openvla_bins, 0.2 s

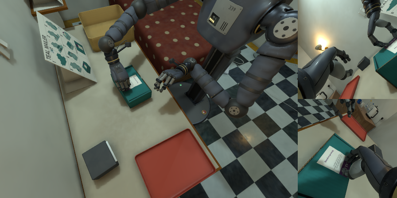R -133 -86 754, -3 48 87, 54 74 -39, 29, tips 15 25 123, 21 67 125, 4 70 124, -13 73 122, -27 75 109. L 54 -51 670, -52 84 13, 53 20 82, 29, tips 15 -25 124, 24 -69 126, 6 -69 125, -10 -40 66, -21 -39 60. Camera 1513, 3 -48 -88

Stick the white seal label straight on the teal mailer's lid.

128 126 124 128 128 128 91 128 128 128 128 128 128 128 128 128 128 128 128 128 128 128 132 134 121 128 128 128 78 128 128 128 128 128 128 128 128 128 128 128 128 128 128 128
